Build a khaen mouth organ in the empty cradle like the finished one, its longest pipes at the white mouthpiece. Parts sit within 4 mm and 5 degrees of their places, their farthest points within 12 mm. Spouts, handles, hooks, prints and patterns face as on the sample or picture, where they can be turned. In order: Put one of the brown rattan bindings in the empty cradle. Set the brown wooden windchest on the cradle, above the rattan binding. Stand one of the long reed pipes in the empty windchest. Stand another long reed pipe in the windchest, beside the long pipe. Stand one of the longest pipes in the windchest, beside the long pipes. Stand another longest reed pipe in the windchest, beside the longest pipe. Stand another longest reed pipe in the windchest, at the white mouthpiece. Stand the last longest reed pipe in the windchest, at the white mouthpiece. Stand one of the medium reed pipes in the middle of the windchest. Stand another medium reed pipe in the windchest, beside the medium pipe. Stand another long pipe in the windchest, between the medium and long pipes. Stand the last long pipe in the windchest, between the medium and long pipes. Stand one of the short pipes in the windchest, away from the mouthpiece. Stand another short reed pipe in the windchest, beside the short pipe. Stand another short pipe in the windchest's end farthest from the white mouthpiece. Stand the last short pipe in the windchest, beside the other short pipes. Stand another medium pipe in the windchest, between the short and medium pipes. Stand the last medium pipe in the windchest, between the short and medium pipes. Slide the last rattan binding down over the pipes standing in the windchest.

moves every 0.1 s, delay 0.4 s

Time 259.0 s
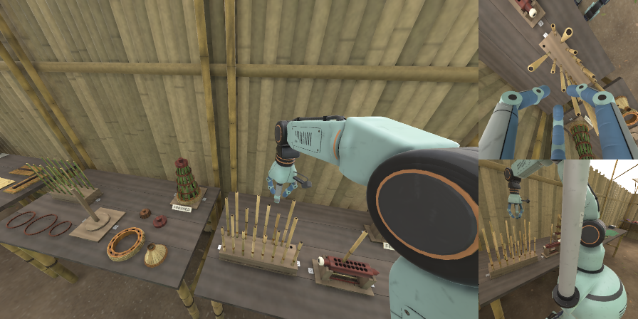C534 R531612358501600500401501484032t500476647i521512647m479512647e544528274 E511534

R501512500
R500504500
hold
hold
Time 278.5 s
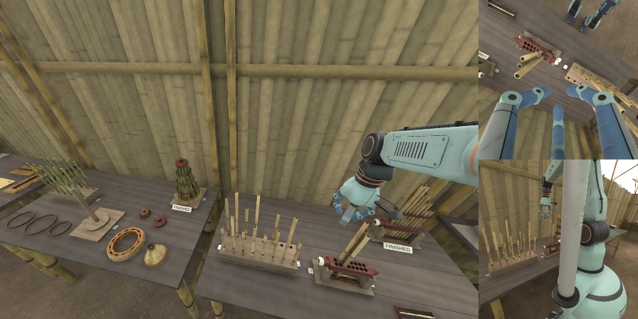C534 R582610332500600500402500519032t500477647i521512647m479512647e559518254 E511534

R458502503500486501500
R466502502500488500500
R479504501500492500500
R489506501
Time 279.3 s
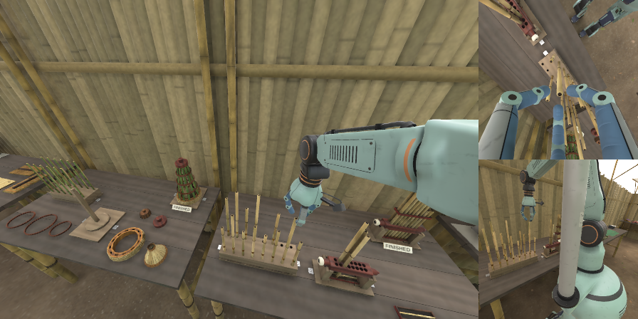C534 R547612335501600500402501478032t500477647i521512647m479512647e550517254 E511534

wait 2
R500505500t500505500i495497500m505497500
R499510500
R499511500t500505500i495497500m505497500
R500509500t500505500i495497500m505497500
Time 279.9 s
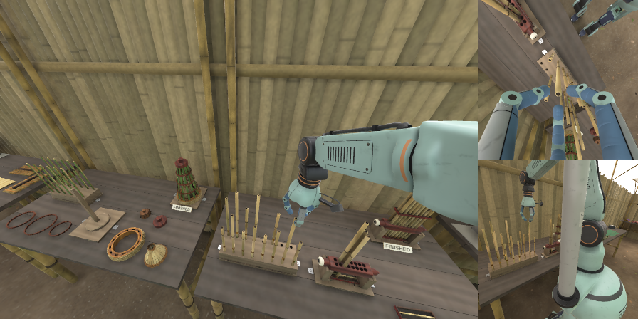C534 R547613335500600500403500477032t500477647i521512647m479512647e550518255 E511534

R500505500t500505500i495497500m505497500
Rt500505500i495497499m505497499
R500500500t500505500i494497499m505497499
Rt500505500i495497500m505497500
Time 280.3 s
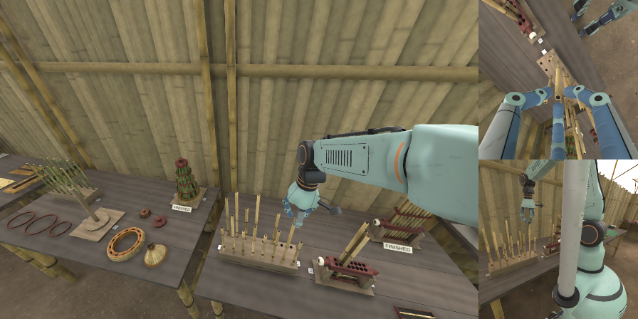C534 R546616335500600500403500477022t500481647i516509647m483510647e550518256 E511534

Rt500503499i496498498m504498498
R500499500t500510494i487493491m513492491
R500491500t500516489i479488484m521488484
R500480500t500518489i477487483m523487483
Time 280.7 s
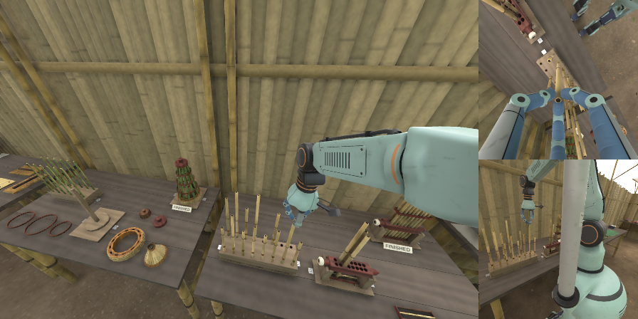C534 R546617335500600500403500477009t500488647i511506647m489507647e550518256 E511534

R500468500i478487484m522487484
R501459499
R504460492
R509465484
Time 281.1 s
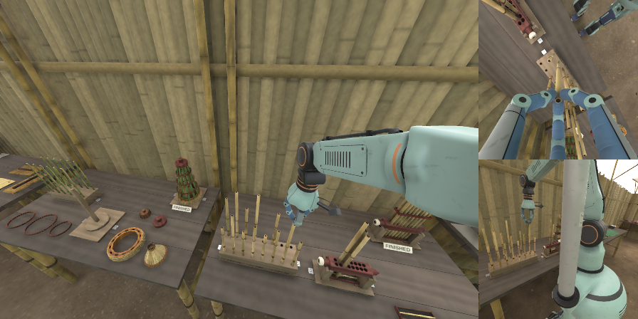C534 R546616335500600500403500477006t500489646i509505646m490506646e550518255 E511534

R517471477500499500500
R525475474
R533484481500499500500
R539491490
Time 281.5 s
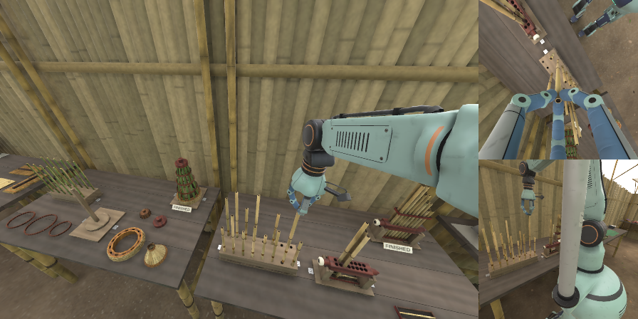C534 R547600334500600500403500477006t500489646i509505646m491506646e551516249 E511534

R546497496499499500500
R552498496499498500500
R556498495
R555498495500499499500
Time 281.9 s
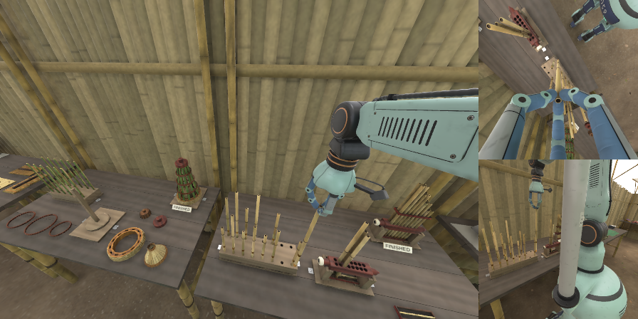C534 R557589325500600501403500476006t500489646i509505646m491506646e552513238 E511534

R552499496500499499500
R546499497500499499500
R536499498500499499500
R523500498
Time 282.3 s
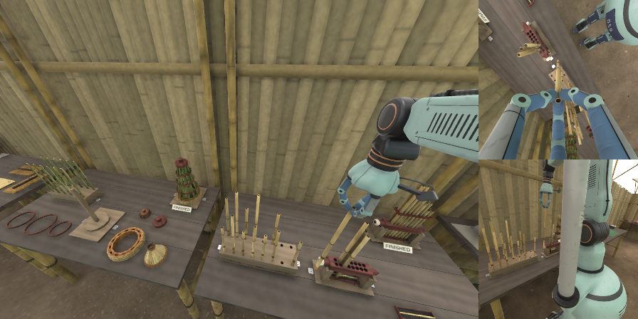C534 R582588322499600500403499474006t500489646i509505646m491506646e555514241 E511534

R511500499
hold
hold
hold
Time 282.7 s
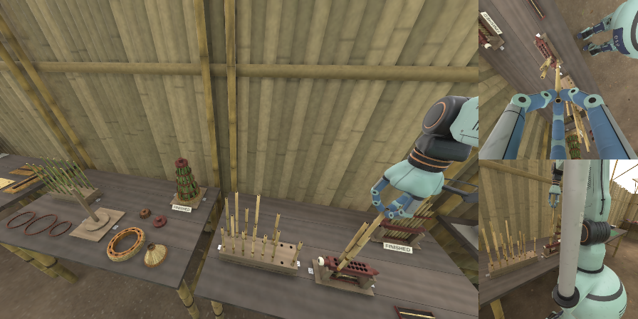C534 R599587320499600500404499473006t500489646i509505646m491506646e558515244 E511534

hold
hold
hold
R501500508
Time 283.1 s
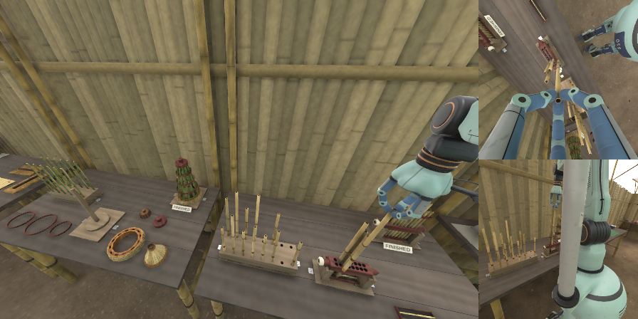C534 R602587320499600500404499473006t500489646i509505646m491506646e559515245 E511534

R503501515
R503503516499500500500
R502504512
R501505506
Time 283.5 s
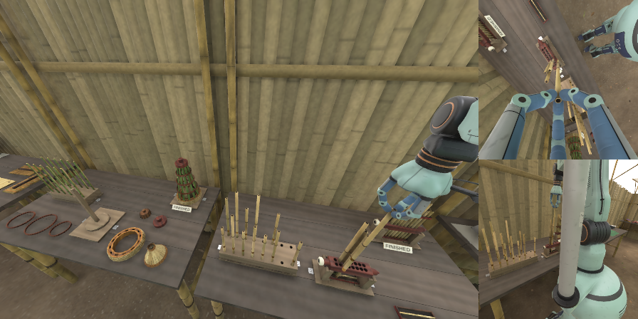C534 R602587320500600500404500473006t500489646i509505646m491506646e560515246 E511534

R501507502
R500508500
R500508500
R500505500
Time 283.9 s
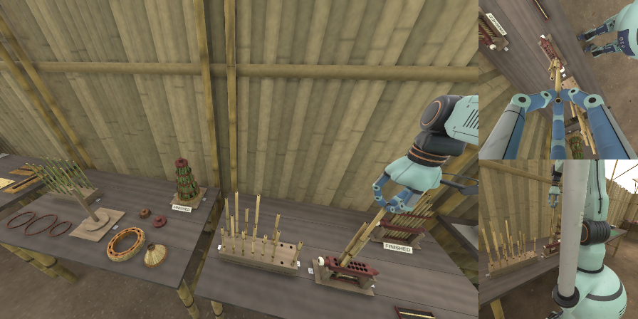C534 R603589326500600499404499473006t500489646i509505646m491506646e562517251 E511534

hold
hold
R500510500
R500520500
